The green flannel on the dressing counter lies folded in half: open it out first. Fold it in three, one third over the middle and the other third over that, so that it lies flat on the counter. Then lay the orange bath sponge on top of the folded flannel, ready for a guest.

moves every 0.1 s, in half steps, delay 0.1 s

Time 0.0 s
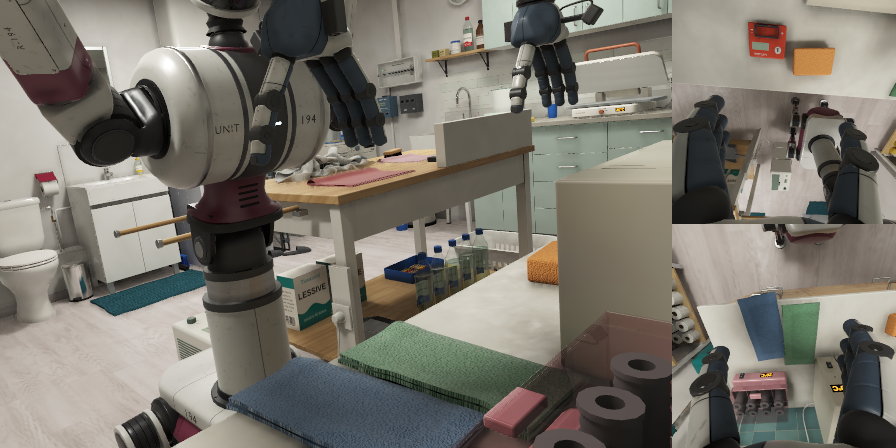C511 R496504393500600500573500568126t500425645i523574647m500574647r477574647e417437385 L585502470500600500427500432126t500576645i523426647m500426647r477426647e514417492

hold
Li500498499r500498499
Li500490495r500490495
Li500486493r500486493
Li500480489r500480489
Li500485491r500485491
Li500487491r500487491
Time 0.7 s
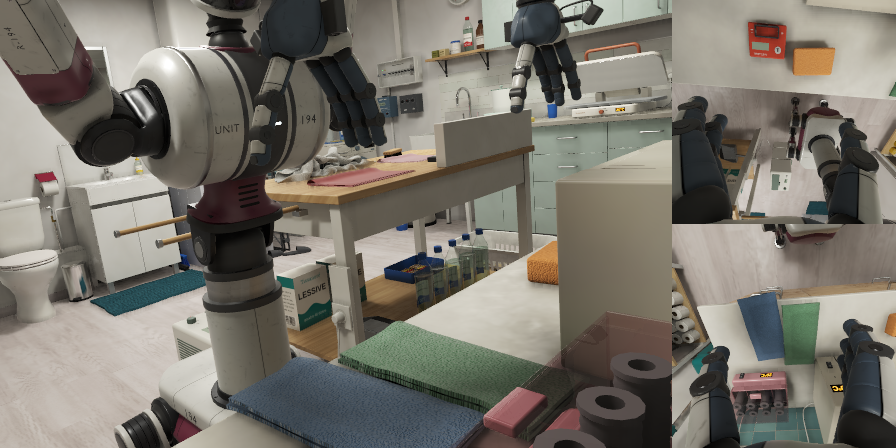C511 R496504393500600500573500568126t500425645i523574647m500574647r477574647e417437385 L585502470500600500427500432126t500576645i523406636m500426647r477406636e514417492

Li500491493r500491493
hold
hold
Ri500503499r500503499
Ri500511495r500511495
Ri500517491r500517491
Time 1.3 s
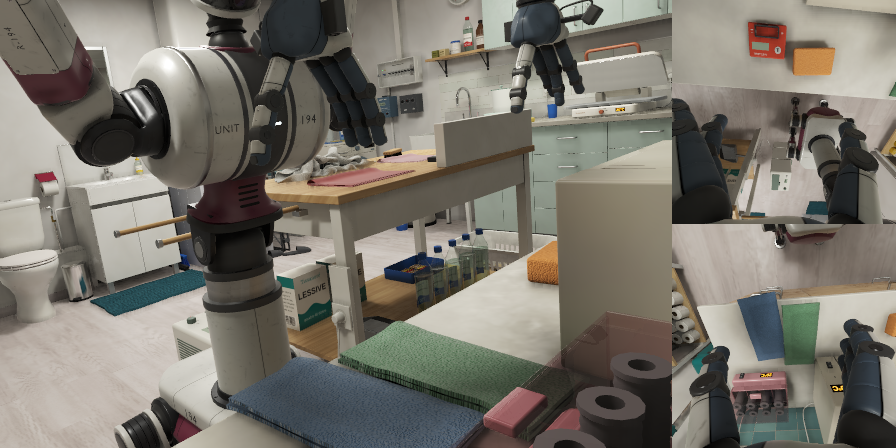C511 R496504393500600500573500568126t500425645i523577645m500574647r477577645e417437385 L585502470500600500427500432126t500576645i523398630m500426647r477398630e514417492

Ri500521487r500521487
Ri500516489r500516489
Ri500511492r500511492
Ri500507495r500507495
hold
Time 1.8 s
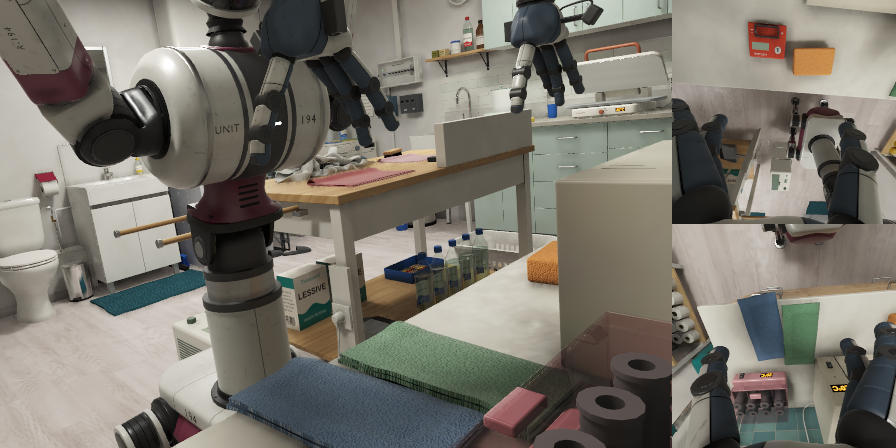C511 R496504393500600500573500568126t500424645i523600631m500574647r477600631e417437385 L585502470500600500427500432126t500576645i523398630m500426647r477398630e514417492

Rt500501500i500502498m500499500r500502498
R507510497t500509500m500491500
R518526492t500512500m500488500
R533546487t500511500m500489500
R545566483500502500500t500509499m500490499
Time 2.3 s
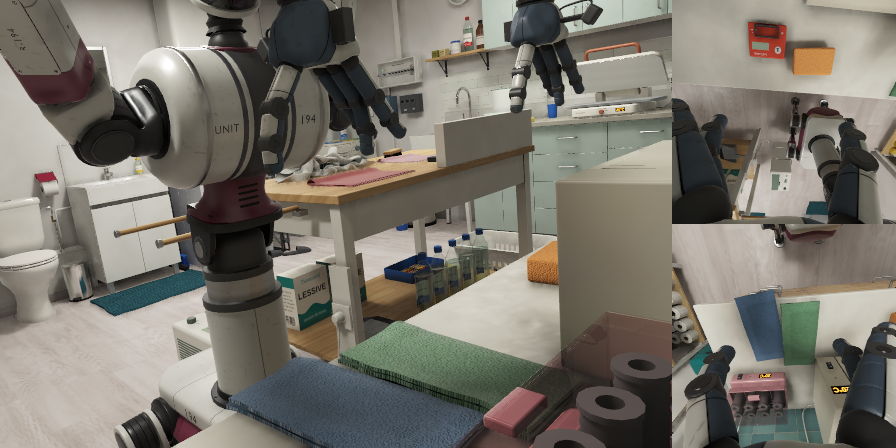C511 R499509391500600500573500568109t500435645i523598633m500562647r477598633e421439384 L585502470500600500427500432126t500576645i523398630m500426647r477398630e514417492

R552576480t500507499m500489499
R553578481t500506500m500489500e558540485
R553576478t500507500m500488500
R554576476498502499500t500507500m500487500
R554576476t500508500m500488500
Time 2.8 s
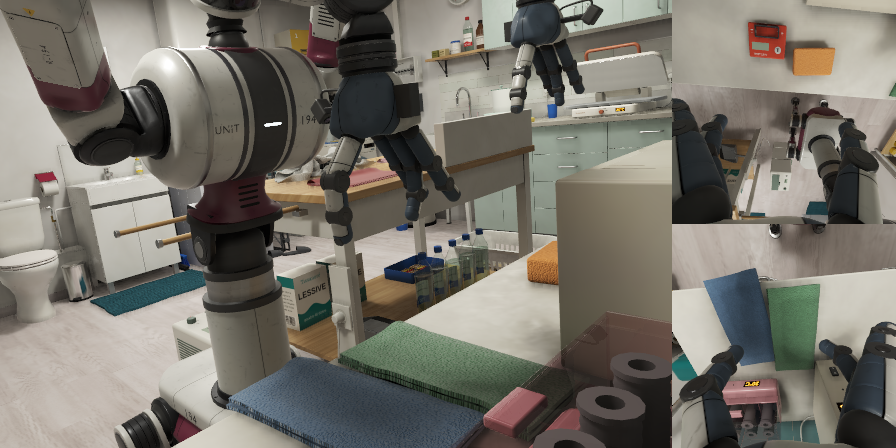C511 R513530386499600500574500567083t500444645i523598633m500545647r477598633e438449382 L585502470500600500427500432126t500576645i523398630m500426647r477398630e513417492

R554576476t500509500m500488500
R555576474t500509500m500495500
R556576473t500509500m500495500
R548566475t500509500e547560500
R537550480t500509500e532548501
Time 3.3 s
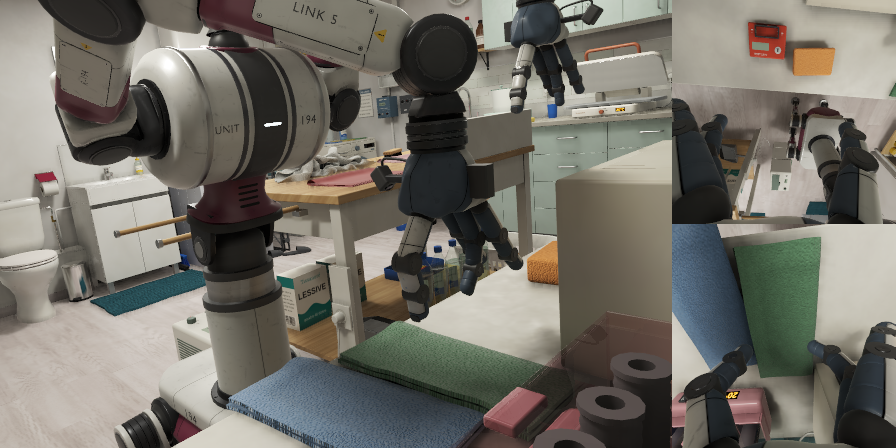C511 R527549379499600500575501567061t500456645i523598633m500534647r477598633e453463382 L586502470500600500427500432126t500576645i523398630m500426647r477398630e513417492

R522530487499500497500t500502500
Rt500506499i500503497m500488498r500503497
R503502499t500504500i500505496m500499500r500505496
Rt500505499m500502500
Rt500503500i500504496r500504496
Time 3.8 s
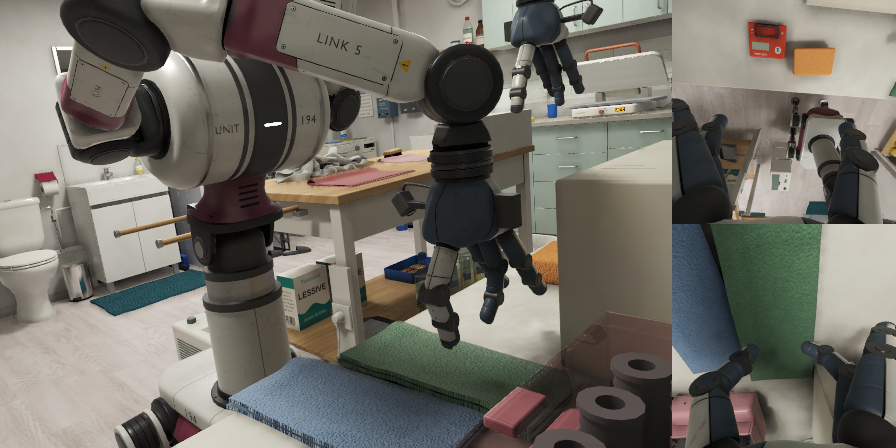C511 R530553378500600500575500567049t500463645i523600632m500530646r477600632e456467382 L585502470500600500427500432126t500576645i523398630m500426647r477398630e514417492

R497504501i500503497r500503497
R494510499i500503497r500503497
R489520498t500501500
R486530496500502500500
R486530496
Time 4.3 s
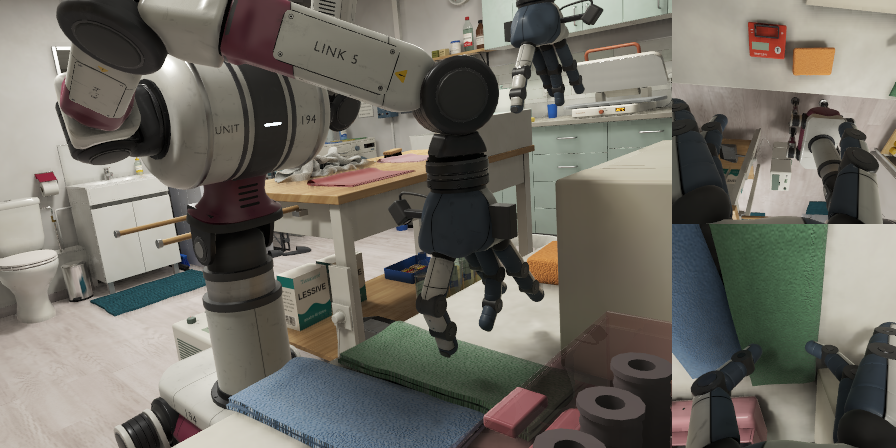C511 R528557377500600500575500566050t500465645i523600631m500533646r477600631e455468381 L585502470500600500427500432126t500576645i523398630m500426647r477398630e514417492

R489524496500502500500i500504496r500504496
R494514499
R497506501
hold
hold
hold
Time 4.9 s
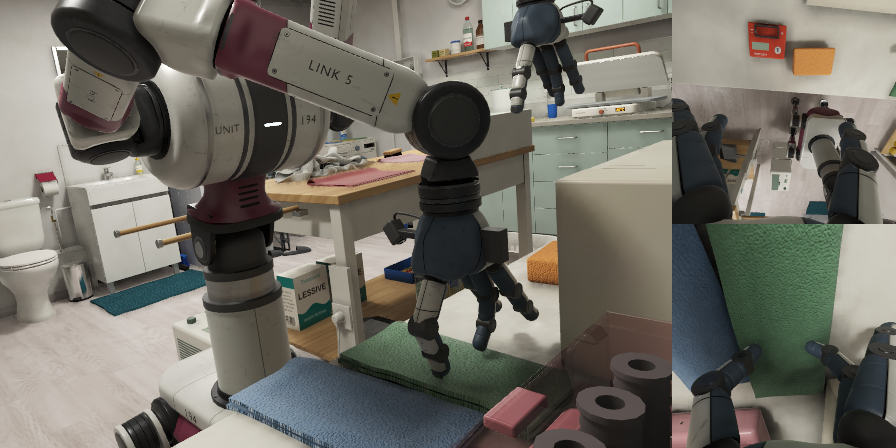C511 R527561377500600500575500566050t500465645i523600631m500533646r477600631e455469381 L585502470500600500427500432126t500576645i523398630m500426647r477398630e514417492

R500504500
R500508500
R500510500
R500512500
R500512500
R500512500
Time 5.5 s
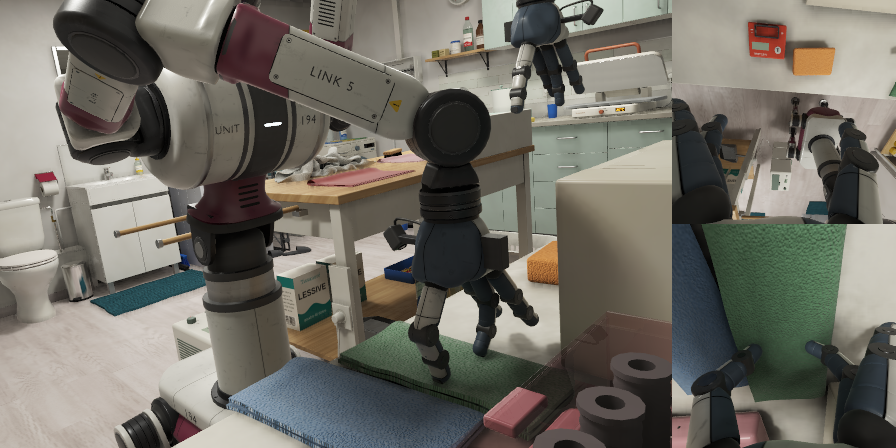C511 R527563377500600500575500566050t500465645i523600631m500533646r477600631e455470381 L585502470500600500427500432126t500576645i523398630m500426647r477398630e514417492

R500500500
hold
Rm500501501
hold
hold
